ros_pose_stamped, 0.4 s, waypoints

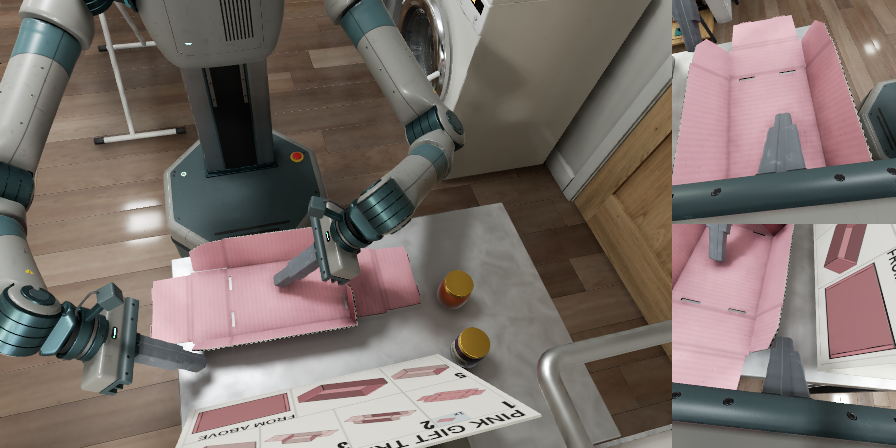R 773 -130 37, 15 66 -74, 99 -6 14, 0. L 650 33 20, -3 -64 -77, -100 6 -1, 0. Base. Camera 1028 -6 804, -51 18 -84, 24 97 6
right_pose: {position: {x: 0.7730, y: -0.1303, z: 0.0372}, orientation: {x: -0.660, y: -0.658, z: -0.305, w: 0.196}}
right_gripper: {position: 0.0000}
left_pose: {position: {x: 0.6496, y: 0.0332, z: 0.0197}, orientation: {x: 0.643, y: -0.685, z: 0.236, w: 0.247}}
left_gripper: {position: 0.0000}
base: {forward: 0.0000, left: 0.0000, turn_left: 0.000}

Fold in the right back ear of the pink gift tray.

right_pose: {position: {x: 0.7070, y: -0.1053, z: 0.0302}, orientation: {x: -0.658, y: -0.660, z: -0.304, w: 0.199}}
left_pose: {position: {x: 0.6498, y: 0.0330, z: 0.0121}, orientation: {x: 0.644, y: -0.685, z: 0.235, w: 0.246}}
base: {forward: 0.0000, left: 0.0001, turn_left: 0.000}
